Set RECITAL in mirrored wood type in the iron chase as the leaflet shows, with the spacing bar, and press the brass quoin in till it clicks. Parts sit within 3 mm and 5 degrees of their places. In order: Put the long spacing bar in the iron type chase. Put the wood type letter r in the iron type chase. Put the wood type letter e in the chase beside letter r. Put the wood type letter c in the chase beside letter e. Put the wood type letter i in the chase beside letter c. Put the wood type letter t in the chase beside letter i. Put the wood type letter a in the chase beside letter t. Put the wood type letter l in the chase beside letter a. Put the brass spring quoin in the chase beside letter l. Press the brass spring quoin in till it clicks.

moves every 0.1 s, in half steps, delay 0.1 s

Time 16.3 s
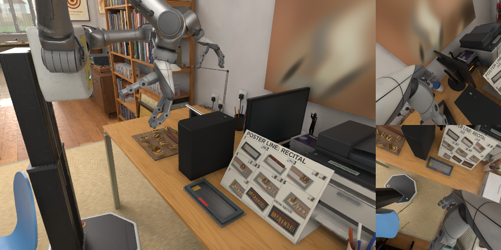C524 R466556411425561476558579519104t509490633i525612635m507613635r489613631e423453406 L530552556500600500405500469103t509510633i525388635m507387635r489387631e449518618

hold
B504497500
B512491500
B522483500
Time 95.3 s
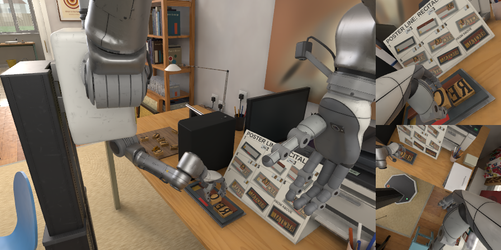C524 R537556328426561472557579522104t509490633i525612635m507613635r489613631e494453319 L530673456505600504416506446046t513481634i525418635m507418635r489453560e430624486

Lt501487498
Lt501487498
Lt501487498
Lt501487498
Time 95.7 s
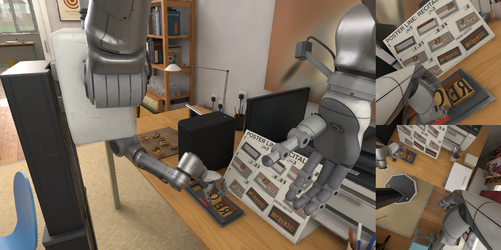C524 R537556327426561472557579522104t509490633i525612635m507613635r489613631e494453319 L530673456505600504416506446046t513481634i525418635m507418635r489453560e430624486

Lt501487498
Lt501487498
Lt501487498
Lt501487498
L497502502t501487498
Lt501487498
Lt501487498
Lt501487498
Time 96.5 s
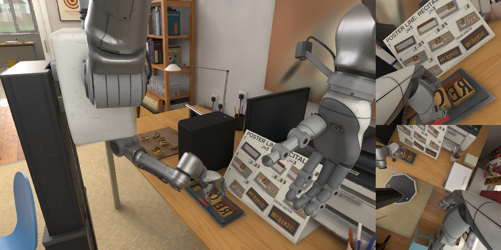C524 R537556327426561472557579522104t509490633i525612635m507613635r489613631e494453319 L530673457505600504416506446046t513481634i525418635m507418635r489453560e429624486

Lt501487498
L498506501t501487498
L498512501t501487498
L501516502t501487498
L501514502t501487498
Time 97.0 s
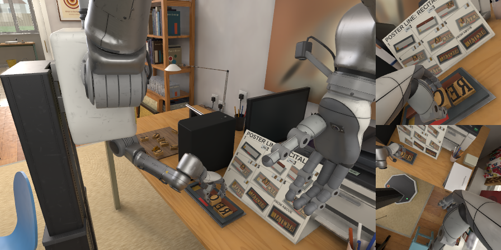C524 R537556327426561472557579522104t509490633i525612635m507613635r489613631e494453319 L530675457505600504416506446046t513481634i525418635m507418635r489453560e430624486

L501510502t501487498
L501506502t501487498
L501508502t501487498
L498510501t501487498
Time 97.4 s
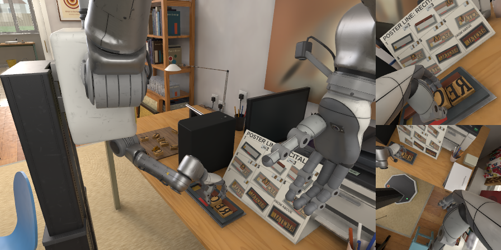C524 R537556327426561472557579522104t509490633i525612635m507613635r489613631e494453319 L530677457505600503416506446046t513481634i525419635m507419635r489453560e430624486

L499510498t501486498
L502508496t501486498
L502504496t501486498
Lt501486498
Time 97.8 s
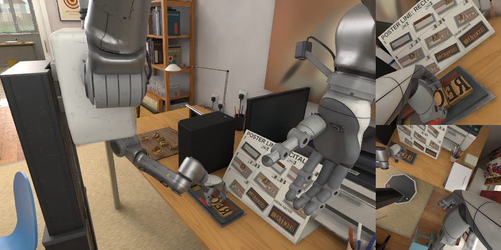C524 R537556328426561472557579522104t509490633i525612635m507613635r489613631e494453319 L531678456505600504416506446046t513481634i525419635m507419635r489453560e431624485

L499502498t501486498
Lt501486498
Lt501486498
Lt500493500i500503500m500503500
L498502501t500499500i500501500m500501500
